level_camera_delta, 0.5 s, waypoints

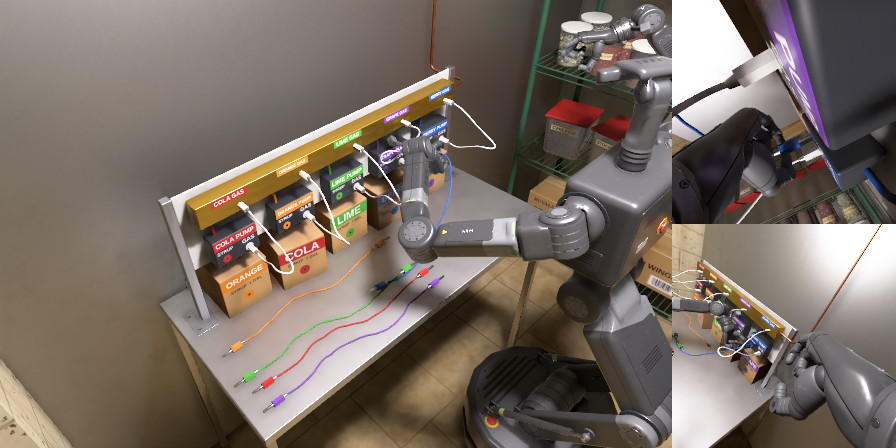R 653 645 1433, -46 88 -12, -86 -41 30, 18, tips 17 24 106, 17 70 108, 6 44 74, -10 40 66, -21 39 59. L 285 890 1402, 60 4 80, 5 -100 2, 4, tips 18 -33 106, 19 -59 108, 7 -45 63, -10 -43 56, -22 -42 51. Base. Camera 1103, -4 64 77, 100 6 0

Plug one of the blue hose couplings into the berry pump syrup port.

R502499498500500500501t500500500i500501499m500500500r500500500l500500499 L490496511500500500496t502480488i504520488m500500500r500500500l500500500 B500500500
